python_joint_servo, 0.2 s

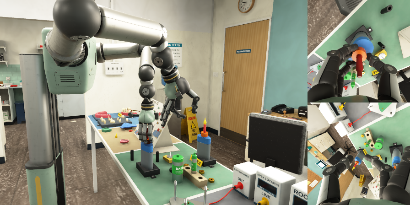R joints 119 74 -115 127 -62 -8 -33, 522 -303 346, 46 18 -87, -89 13 -44, 27, tips 0 -23 145, 23 103 129, 0 22 147, -23 102 129. L joints 97 -6 -116 100 -62 2 81, 390 -84 170, 1 0 -100, 42 91 0, 33, tips 0 27 144, 23 -10 147, 0 -24 147, -23 -5 145. Torso joints 926. Base. Camera 289 -1080 525, 13 98 -17, 99 -13 0
right.servo_j([2.073, 1.294, -2.009, 2.223, -1.084, -0.135, -0.577])
right.gripper.move(0.027)
right.move_thumb(0.000, -0.023, 0.145)
right.move_index(0.023, 0.103, 0.129)
right.move_middle(0.000, 0.022, 0.147)
right.move_ring(-0.023, 0.102, 0.129)
left.servo_j([1.700, -0.113, -2.027, 1.746, -1.087, 0.039, 1.413])
left.gripper.move(0.033)
left.move_thumb(0.000, 0.027, 0.144)
left.move_index(0.023, -0.010, 0.147)
left.move_middle(0.000, -0.024, 0.147)
left.move_ring(-0.023, -0.005, 0.145)
torso.move(0.926)
base.move(0.000, 0.000, 0.000)

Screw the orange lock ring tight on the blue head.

right.servo_j([2.072, 1.292, -2.009, 2.223, -1.084, -0.135, -0.575])
right.move_index(0.023, 0.102, 0.129)
left.servo_j([1.754, -0.132, -2.083, 1.765, -1.011, 0.072, 0.981])
left.gripper.move(0.018)
left.move_thumb(0.000, 0.015, 0.141)
left.move_index(0.023, -0.003, 0.144)
left.move_middle(0.000, -0.015, 0.145)
left.move_ring(-0.023, -0.003, 0.144)
